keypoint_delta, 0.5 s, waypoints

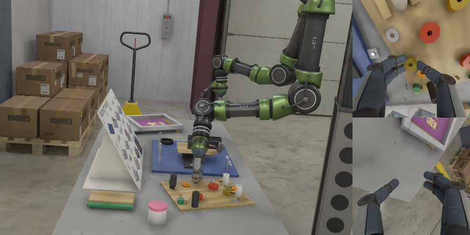R 204 446 2106, -38 86 33, -65 -51 56, 52, tips 0 -35 145, 12 34 146, -12 34 147. L 118 553 1363, 0 100 -1, -14 -1 -99, 18, tips 0 18 145, 12 -18 147, -12 -16 146. Base. Camera 587, 2 24 97, 100 -8 0

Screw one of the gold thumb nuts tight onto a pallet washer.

R500500500503502497498498503t500500500i500500500m500501500 L489441681491501520512500479t500490497i500509497m500508497 B500500500
